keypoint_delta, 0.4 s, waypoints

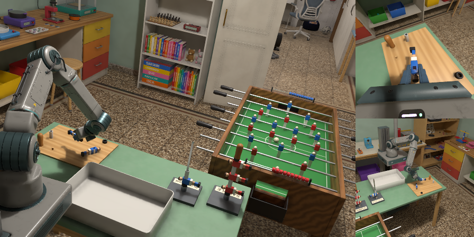R -337 918 1438, -54 70 47, 65 -1 76, 17. Base. Camera 1011, 7 46 88, 99 -15 0

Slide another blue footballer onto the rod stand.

R548438458567501564554501524 B500500500
